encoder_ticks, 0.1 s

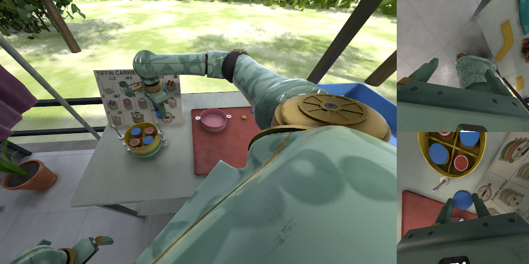R joints 84 47 -81 89 116 -108 -6, 525 -282 974, 0 0 -100, 99 -15 0, 45. L joints 2 5 -9 112 56 -136 61, 343 218 769, 0 0 -100, 0 -100 0, 110. Torso joints 356. Base. Head -50 52. Camera 109 -58 1386, 40 -47 -78, -76 -65 0
3000,2583,1123,3058,3370,818,1983,45,2067,2109,1950,3321,2681,504,2745,110,356,0,0,2048,1483,2634

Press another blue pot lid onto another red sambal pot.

3006,2504,1116,3011,3359,821,2014,36,2066,2109,1950,3321,2681,504,2745,110,356,0,0,2048,1483,2634
